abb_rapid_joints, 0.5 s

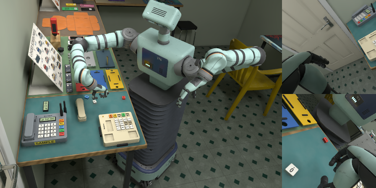R joints 84 49 -70 91 -93 109 49, 436 -106 67, 1 1 -100, -90 45 -1, 16, tips 14 19 91, 14 59 91, 6 37 62. L joints 62 134 -31 123 144 -68 31, 378 361 313, 0 0 -100, -98 19 0, 81, tips 13 10 103, 18 -89 104, 3 -90 105. Torso joints 208. Base. Camera 1148 662 933, -65 -45 -61, -64 76 11
T_ROB_R: MoveAbsJ [84.3,49.0,-70.1,91.0,-92.7,109.3,49.2], vmax, fine, tool0;
T_ROB_R: g_MoveTo 16.3;
T_ROB_R: Set_thumb [14.1,19.2,90.8];
T_ROB_R: Set_index [14.1,59.4,91.4];
T_ROB_R: Set_middle [5.6,37.0,62.4];
T_ROB_L: MoveAbsJ [62.0,134.0,-31.4,122.8,143.9,-68.3,31.3], vmax, fine, tool0;
T_ROB_L: g_MoveTo 80.6;
T_ROB_L: Set_thumb [12.7,10.3,103.3];
T_ROB_L: Set_index [17.8,-89.0,104.3];
T_ROB_L: Set_middle [3.4,-89.5,105.2];
Set_torso [207.8];
Set_base [0.0,0.0,0.0];

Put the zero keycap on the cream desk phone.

T_ROB_R: MoveAbsJ [82.7,56.7,-71.8,94.4,-92.5,111.5,42.1], vmax, fine, tool0;
T_ROB_R: g_MoveTo 16.9;
T_ROB_R: Set_thumb [13.8,18.5,91.5];
T_ROB_R: Set_index [14.2,59.3,91.5];
T_ROB_R: Set_middle [5.6,37.0,62.5];
T_ROB_L: MoveAbsJ [61.9,133.9,-31.2,122.8,143.8,-68.3,31.4], vmax, fine, tool0;
